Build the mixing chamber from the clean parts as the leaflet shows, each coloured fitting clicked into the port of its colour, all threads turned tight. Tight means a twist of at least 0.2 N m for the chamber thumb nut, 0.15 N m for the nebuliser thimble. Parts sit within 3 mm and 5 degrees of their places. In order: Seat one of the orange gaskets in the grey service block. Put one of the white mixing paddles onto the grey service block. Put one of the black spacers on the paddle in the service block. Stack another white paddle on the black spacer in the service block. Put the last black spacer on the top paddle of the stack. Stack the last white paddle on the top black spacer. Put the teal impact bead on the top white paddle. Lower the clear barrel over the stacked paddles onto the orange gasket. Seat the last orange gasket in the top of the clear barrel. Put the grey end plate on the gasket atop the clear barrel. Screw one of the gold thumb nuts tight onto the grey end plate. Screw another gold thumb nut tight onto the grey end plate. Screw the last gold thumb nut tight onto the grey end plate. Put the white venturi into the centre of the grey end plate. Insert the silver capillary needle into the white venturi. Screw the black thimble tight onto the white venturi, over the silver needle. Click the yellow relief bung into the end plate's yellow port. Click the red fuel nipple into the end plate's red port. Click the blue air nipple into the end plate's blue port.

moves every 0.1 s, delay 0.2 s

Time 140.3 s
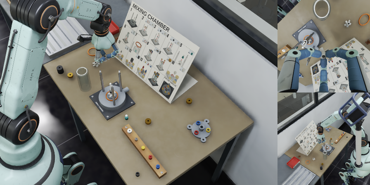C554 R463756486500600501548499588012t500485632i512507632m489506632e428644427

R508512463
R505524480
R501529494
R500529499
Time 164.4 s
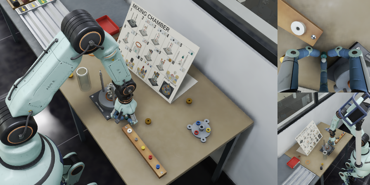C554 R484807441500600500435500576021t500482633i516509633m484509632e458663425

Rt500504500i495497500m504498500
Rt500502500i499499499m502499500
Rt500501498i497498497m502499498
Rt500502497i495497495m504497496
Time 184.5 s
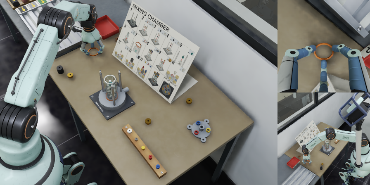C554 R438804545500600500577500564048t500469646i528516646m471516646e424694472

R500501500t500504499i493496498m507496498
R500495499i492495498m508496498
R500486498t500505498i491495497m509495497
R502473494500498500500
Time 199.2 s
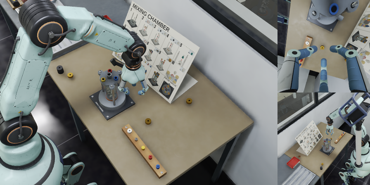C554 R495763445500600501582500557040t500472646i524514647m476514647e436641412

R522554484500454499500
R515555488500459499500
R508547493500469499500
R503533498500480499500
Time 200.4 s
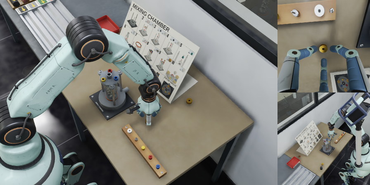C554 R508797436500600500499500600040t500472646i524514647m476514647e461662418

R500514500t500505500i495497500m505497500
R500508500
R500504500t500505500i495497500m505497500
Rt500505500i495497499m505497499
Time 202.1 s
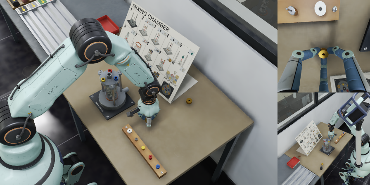C554 R508800436500600500495500600022t500481646i516509646m484509646e463664418

R490444512499456500500
R487445517499453500500
R483450522500451501500
R479457527500451501500
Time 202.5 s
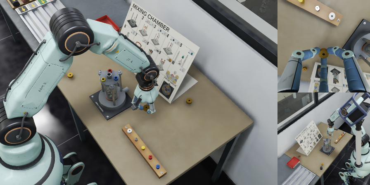C554 R505778439501600500445500583022t500481646i516509646m484509646e450651415

R476462531500451500500
R472468537500451501500
R468475541500452501500
R466486545500454501500
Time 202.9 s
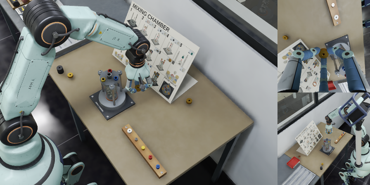C554 R496758451501600500403501523022t500481646i516509646m484509646e437642413

R466498543500459501500
R474509533500469501500
R485515520500480500500
R494512509501490500500
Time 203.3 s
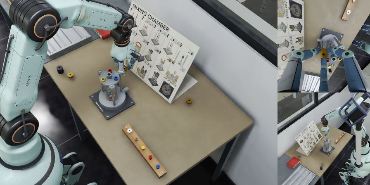C554 R481751469501600500410500456022t500481646i516509646m484509646e430640417

hold
hold
hold
R500505499
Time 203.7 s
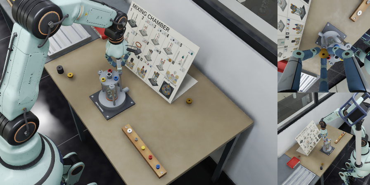C554 R477755474501600500420501440022t500481646i516509646m484509646e431642420

R500510498
R500510499
R500508500500500501500
R500507500i491493495m510495495
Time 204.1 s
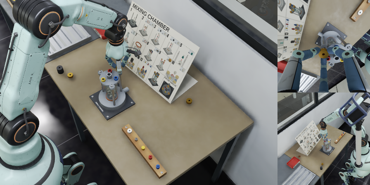C554 R477757474501600500420501440022t500481646i516509646m484509646e432642421

R500506500
R500504500
hold
hold
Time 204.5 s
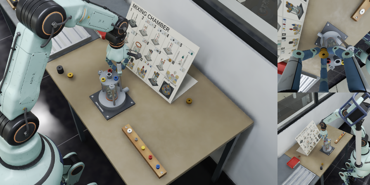C554 R477760474500600500420500440021t500481646i516509646m485510646e433643422

R500502500500523500500
R500502500500547500500
R500502500500555500500m508493496
R500502500499555500500
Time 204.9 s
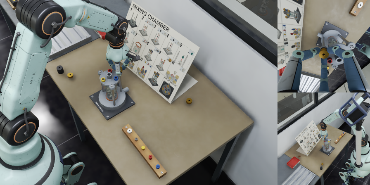C554 R477760474500600501408500461021t500481646i517508646m485511646e433643422

R500502500499555500500
R500502500500557500500i488496495m507492496
R500502499500556500500
R500502499500556501500
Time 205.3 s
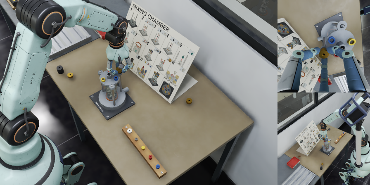C554 R477760474501600500409501541021t500481646i517507646m486511646e433643422

R500502500500556501500
R500502500500555500500
R500502500500555500500
R500502500500556500500
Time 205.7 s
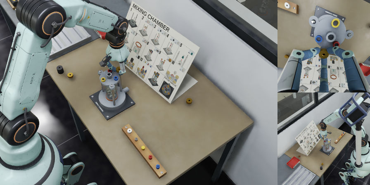C554 R477760474500600500470500595021t500481646i516509646m485510646e433643422

R500502500500555500500
R500502500500556500500m507492496
R500502500500557501500
R500502500500556501500
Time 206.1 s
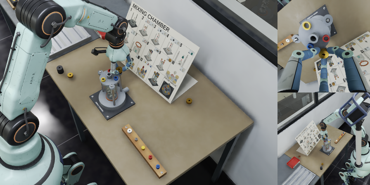C554 R477760474501600500551499586021t500481646i516509646m485510646e433643422

R500502500500557500500
R499502499500555500500
R499502499500555500500
R500502500499557500500
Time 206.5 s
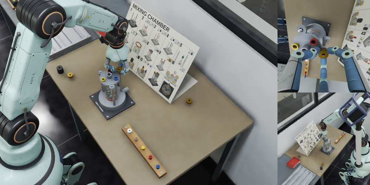C554 R477760474500600500598499520021t500481646i516509646m484509646e433643422

R499502500499556500500
R499502500500556500500
R499502500500556500500
R499502500500556500500
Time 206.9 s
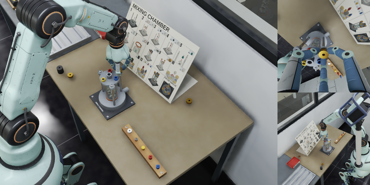C554 R477760474501600500580499440021t500481646i516509646m484509646e433644422

R499502500500557500500
R499502500500556500500
R499502500500555500500
R499502500500551500500t500506498i493495497m507495497
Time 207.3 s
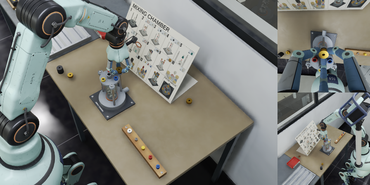C554 R477761474500600500509500400021t500481646i516509646m484509646e433643422

R499502500500531500500t500502499i498498499m502498499
R500501501500504500500t500499500i501501500m499500500
R500501501500475501500t500497500i502502500m497501500
R500502500500455501500
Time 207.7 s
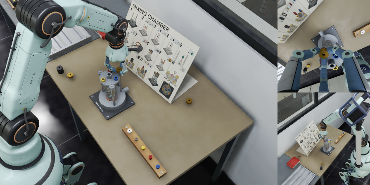C554 R477760474501600500455501411023t500480646i517509646m484510646e433643422

R500501500500447500500t500499500
R500500500500445499500
R500501499500444500500
R500501500500445500500m500502500
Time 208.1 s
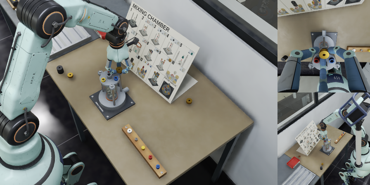C554 R477761474500600500519500402027t500478646i518511646m481509646e433644422

R500500500500445500500m499501500
R500500500500445500500t500499500i501501500
R500500500500444500500
R500500500500445500500
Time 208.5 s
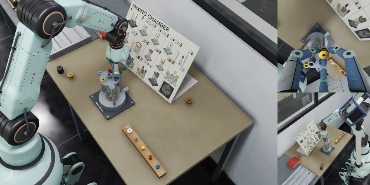C554 R477761474500600500586500449028t500478646i518511646m481511646e433644422

R500500500500445500500t500499500i501500500
R500500500500444501500
R500500500500445501500
R500500500500445500500
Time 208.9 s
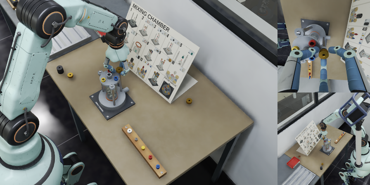C554 R477761474500600500595500530030t500477646i520512646m480511646e433644422

R500500500500445500500
R500500500500446500500
R500500500500446500500
R500500500500445500500
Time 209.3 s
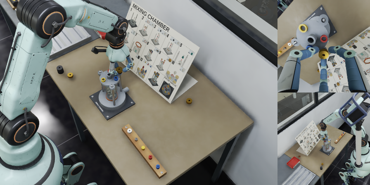C554 R477761474500600500541500591030t500477646i520511646m480511646e433644422

R500500500500444500500
R500500500500445500500
R500500500500444500500
R500500500500445500500
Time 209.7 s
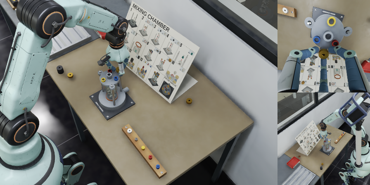C554 R477761474500600500460500592030t500477646i520511646m480511646e433644422

R500500500500444500500
R500500500500445500500m499501501
R500501499500445500500i503499501
R500501500500444500500
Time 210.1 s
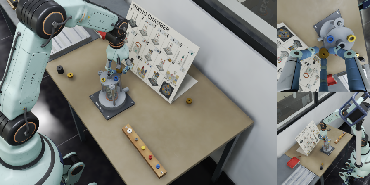C554 R477761474500600500405500532029t500477646i518512646m480511646e433644422

R500500500500446500500
R500500500500450500500t500504500i496498500m505497500
R500500500501470500500
R500500500501493500500t500504501i495498500m505497500
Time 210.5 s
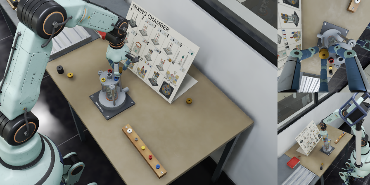C554 R477761474500600500412500453031t500477646i521511647m479512647e433644422

R500500500500502500500t500504501i499500500m505497500
R500500500t500501500i498499499m503498499
Rt500504497i493496496m507496496
Rt500506497i490495496m509495495
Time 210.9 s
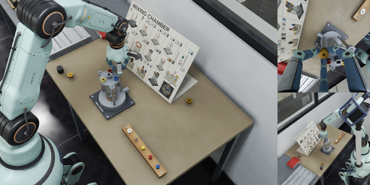C554 R477761474500600500420500440024t500481648i518510647m484510648e433644422

R500500500500504500500t500506497i491495496
R500499500500523500500
R500499500500544500500
R500500500500554500500
R500500500500555500500t500507497i490496496m509494495
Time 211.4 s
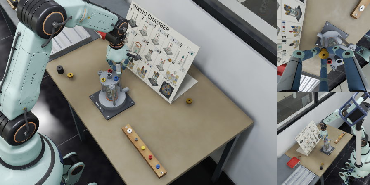C554 R477761474500600500412500452022t500481646i518509646m485509647e433644422

R500499500500555500500i489495495m510493495
R500499500499556500500t500508496m510493494
R500500500499555500500t500507497i490497496m509494496
R500500500500555500500t500505498i491498497m507495497
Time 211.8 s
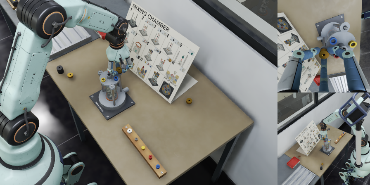C554 R477761474500600500405500532022t500481646i518508646m485509647e433644422

R499499499500555499500t500506497i491496496m508495496
R499499500500555500500t500507497i490495495m509494495
R499500500500555500500t500508497i489494495m511493494
R500499500500555500500t500508496
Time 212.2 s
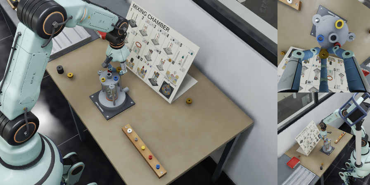C554 R477761474500600500461500592022t500481646i517510647m484509647e433644422

R499499500500556500500
R499499500500555500500
R499499500500556500500
R499499500500555500500
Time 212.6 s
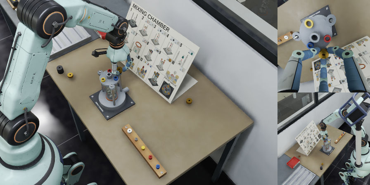C554 R477761474500600500542500591022t500481646i517509646m484509647e433644422

R499499500500555500500
R500499500500555500500
R500499500500556500500
R499499501500555500500
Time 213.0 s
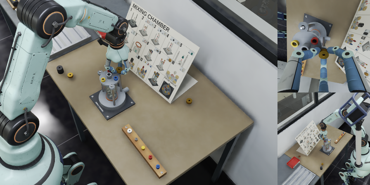C554 R477761474500600500595500530022t500481646i517509646m484509647e433644422

R499499501500555500500
R500499500500556500500
R500499500500556500500
R500499501500556500500
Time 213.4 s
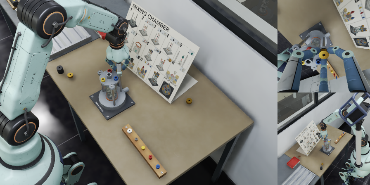C554 R477761474500600500586500449022t500481646i517509646m484509647e433644422

R500499501500556499500
R500499500500555499500
R500499500500554500500
R500500500500551500500t500506498i492496496m507494496
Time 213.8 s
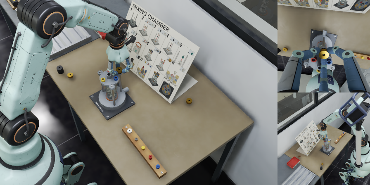C554 R477761474500600500519500402021t500481646i517509646m485510647e433644422

R500499500500530500500t500502499i497499499m503498499
R500500500500503500500t500499500i501501500m499501500
R500500500500475500500t500497500i503502500m498503500
R500500500500454500500m498502500
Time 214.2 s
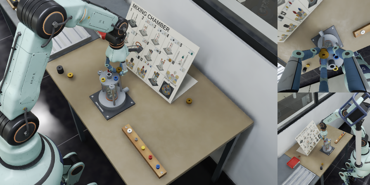C554 R477761474500600500454500411022t500481646i518509647m484509647e433644422

R500500500500446500500
R500500500500445500500t500501500
R500501499501445500500t500501500m500504500
R500501499501445500500
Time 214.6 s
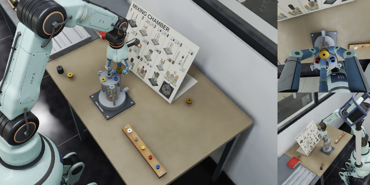C554 R477761474500600500510500400028t500478646i520511647m482508647e433644422

R500500500500444500500
R500500500500444500500t500499500m498501500
R500501500500445500500m498500500
R500500500500446500500t500498501
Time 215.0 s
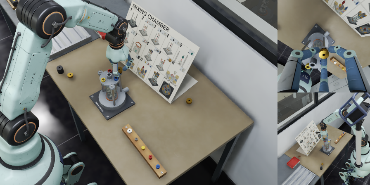C554 R477761474500600500580500441028t500479646i520511647m482512647e433644422

R500500500500446500500
R500500500500446500500t500499500
R500500500500445500500
R500500500500445501500
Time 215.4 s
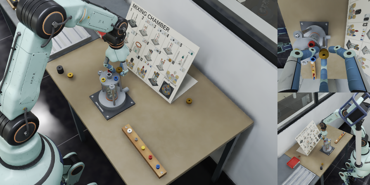C554 R477761474501600500598499520031t500477647i520511647m480512647e433644422

R500500500500445501500
R500500500500445500500
R500500500500444500500
R500500500500444500500
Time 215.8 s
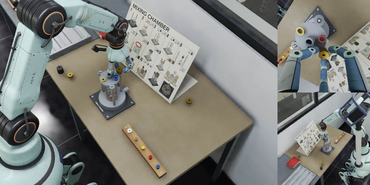C554 R477761474500600500552500586031t500477646i520511647m480512647e433644422

R500500500500446500500
R500500500500445500500
R500500500500445500500
R500500500500445500500
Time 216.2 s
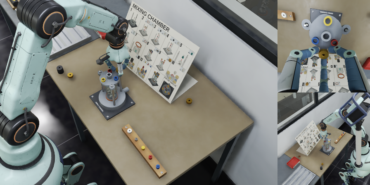C554 R477761474500600500470500595031t500477646i520511647m480512647e433644422

R500500500500445500500
R500501500500446500500
R500502499500445500500
R500501499501445500500i503500501
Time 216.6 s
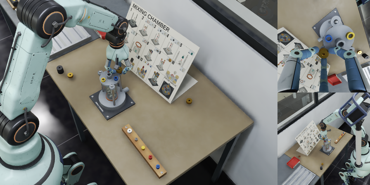C554 R477761474500600500409500541030t500477646i517513646m480512647e433644422

R500500500501445500500
R500500500500449500500t500504500i496498500m505497500
R500500500500471500500
R500500500500495500500t500504501i495497500m505497500
